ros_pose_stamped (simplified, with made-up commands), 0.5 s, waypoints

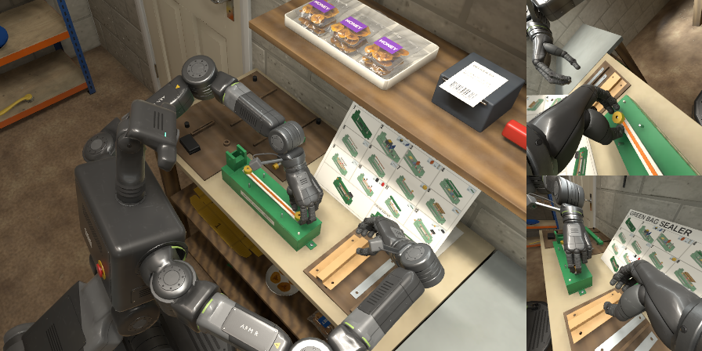R 522 -303 951, -28 44 -85, 64 75 17, 35, tips 15 22 124, 21 72 125, 4 72 125, -12 73 122, -28 74 109. L 461 -123 892, 1 1 -100, 2 100 1, 30, tips 15 -25 124, 24 -70 125, 6 -70 125, -10 -41 65, -21 -39 60. Base. Camera -14 -746 2000, 32 55 -77, 86 -51 0
right_pose: {position: {x: 0.5221, y: -0.3025, z: 0.9505}, orientation: {x: -0.311, y: -0.911, z: -0.167, w: 0.212}}
right_gripper: {position: 0.0348}
right_thumb: {thumb_x: 0.0149, thumb_y: 0.0219, thumb_z: 0.1240}
right_index: {index_x: 0.0210, index_y: 0.0717, index_z: 0.1251}
right_middle: {middle_x: 0.0041, middle_y: 0.0717, middle_z: 0.1253}
right_ring: {ring_x: -0.0124, ring_y: 0.0728, ring_z: 0.1217}
right_little: {little_x: -0.0275, little_y: 0.0742, little_z: 0.1094}
left_pose: {position: {x: 0.4606, y: -0.1232, z: 0.8921}, orientation: {x: 0.009, y: 1.000, z: 0.006, w: 0.003}}
left_gripper: {position: 0.0302}
left_thumb: {thumb_x: 0.0147, thumb_y: -0.0245, thumb_z: 0.1239}
left_index: {index_x: 0.0236, index_y: -0.0698, index_z: 0.1250}
left_middle: {middle_x: 0.0064, middle_y: -0.0697, middle_z: 0.1253}
left_ring: {ring_x: -0.0097, ring_y: -0.0411, ring_z: 0.0653}
left_little: {little_x: -0.0211, little_y: -0.0395, little_z: 0.0597}
base: {forward: 0.0000, left: 0.0000, turn_left: 0.000}

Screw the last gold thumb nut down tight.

right_pose: {position: {x: 0.5221, y: -0.3030, z: 0.9499}, orientation: {x: -0.312, y: -0.911, z: -0.166, w: 0.212}}
right_gripper: {position: 0.0350}
right_thumb: {thumb_x: 0.0150, thumb_y: 0.0216, thumb_z: 0.1240}
right_index: {index_x: 0.0210, index_y: 0.0719, index_z: 0.1252}
right_middle: {middle_x: 0.0041, middle_y: 0.0719, middle_z: 0.1253}
right_ring: {ring_x: -0.0125, ring_y: 0.0727, ring_z: 0.1218}
left_pose: {position: {x: 0.4594, y: -0.1232, z: 0.8921}, orientation: {x: -0.373, y: 0.928, z: 0.004, w: 0.002}}
left_thumb: {thumb_x: 0.0148, thumb_y: -0.0250, thumb_z: 0.1239}
left_index: {index_x: 0.0236, index_y: -0.0690, index_z: 0.1250}
left_middle: {middle_x: 0.0064, middle_y: -0.0696, middle_z: 0.1253}
left_ring: {ring_x: -0.0097, ring_y: -0.0410, ring_z: 0.0657}
left_little: {little_x: -0.0208, little_y: -0.0395, little_z: 0.0597}
